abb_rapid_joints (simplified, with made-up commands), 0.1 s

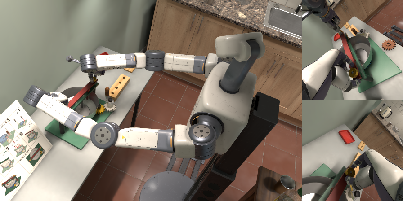R joints 73 -3 -67 45 29 -114 118, 670 -88 190, 0 0 -100, 13 -99 0, 12, tips 17 28 124, 15 65 125, 7 45 62, -10 43 56, -22 42 51. L joints 72 17 -47 31 87 -91 -86, 685 183 189, -1 -1 -100, 7 100 -1, 25, tips 15 -19 124, 16 -74 125, 7 -43 72, -10 -40 61, -21 -39 56. Torso joints 765. Base. Camera 154 828 1227, 14 -66 -74, -91 -38 17
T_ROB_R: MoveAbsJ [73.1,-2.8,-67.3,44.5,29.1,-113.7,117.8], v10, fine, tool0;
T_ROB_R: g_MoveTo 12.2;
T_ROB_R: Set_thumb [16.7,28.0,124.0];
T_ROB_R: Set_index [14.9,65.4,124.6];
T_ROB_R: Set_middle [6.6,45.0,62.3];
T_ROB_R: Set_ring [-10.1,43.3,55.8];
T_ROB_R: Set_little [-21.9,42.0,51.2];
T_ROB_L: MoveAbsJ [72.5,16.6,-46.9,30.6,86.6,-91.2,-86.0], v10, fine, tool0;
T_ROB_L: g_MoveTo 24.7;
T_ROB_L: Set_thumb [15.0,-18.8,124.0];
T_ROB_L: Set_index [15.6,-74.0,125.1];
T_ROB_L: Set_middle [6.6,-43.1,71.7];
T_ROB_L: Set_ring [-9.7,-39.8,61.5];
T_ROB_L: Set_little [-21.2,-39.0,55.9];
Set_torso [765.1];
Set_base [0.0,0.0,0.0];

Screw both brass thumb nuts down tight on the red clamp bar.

T_ROB_R: MoveAbsJ [73.2,-3.1,-67.3,43.7,29.1,-113.7,118.0], v40, fine, tool0;
T_ROB_R: g_MoveTo 0.0;
T_ROB_R: Set_thumb [26.4,54.2,114.7];
T_ROB_R: Set_index [18.7,41.7,115.7];
T_ROB_R: Set_middle [6.6,44.2,62.8];
T_ROB_R: Set_ring [-10.3,43.6,55.5];
T_ROB_R: Set_little [-21.2,41.1,52.0];
T_ROB_L: MoveAbsJ [72.7,16.4,-46.9,30.8,85.6,-88.7,-83.1], v50, fine, tool0;
T_ROB_L: g_MoveTo 24.4;
T_ROB_L: Set_thumb [14.8,-19.5,124.2];
T_ROB_L: Set_index [15.4,-73.9,125.0];
T_ROB_L: Set_middle [6.6,-43.4,73.8];
T_ROB_L: Set_ring [-9.7,-39.3,64.2];
T_ROB_L: Set_little [-21.4,-38.9,58.2];
Set_base [0.0,0.1,0.0];
